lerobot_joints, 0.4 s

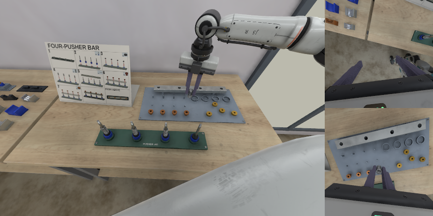R joints 104 54 -101 100 -83 89 -93, 473 -285 121, 1 0 -100, -67 -74 -1, 21. L joints -12 118 22 97 118 -94 17, 392 442 257, 0 0 -100, 0 -100 0, 128. Torso joints 383. Base. Head -20 50. Camera 142 -26 479, 60 -22 -77, -34 -94 0
{"right_j1.pos": 104.0, "right_j2.pos": 54.2, "right_j3.pos": -101.1, "right_j4.pos": 99.7, "right_j5.pos": -82.5, "right_j6.pos": 88.6, "right_j7.pos": -93.1, "right_grip.pos": 16, "left_j1.pos": -12.4, "left_j2.pos": 118.0, "left_j3.pos": 22.4, "left_j4.pos": 97.0, "left_j5.pos": 118.3, "left_j6.pos": -94.3, "left_j7.pos": 16.6, "left_grip.pos": 100, "t1.pos": 382.7, "forward.pos": 0.0, "left.pos": 0.0, "turn_left.pos": 0.0, "pan.pos": -20.0, "tilt.pos": 49.9}

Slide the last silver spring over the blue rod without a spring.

{"right_j1.pos": 109.4, "right_j2.pos": 61.4, "right_j3.pos": -96.6, "right_j4.pos": 120.4, "right_j5.pos": -76.7, "right_j6.pos": 94.4, "right_j7.pos": -78.7, "right_grip.pos": 0, "left_j1.pos": -12.4, "left_j2.pos": 118.0, "left_j3.pos": 22.4, "left_j4.pos": 97.1, "left_j5.pos": 118.2, "left_j6.pos": -94.1, "left_j7.pos": 16.7, "left_grip.pos": 100, "t1.pos": 383.3, "forward.pos": 0.0, "left.pos": 0.1, "turn_left.pos": 0.0, "pan.pos": -19.9, "tilt.pos": 49.9}
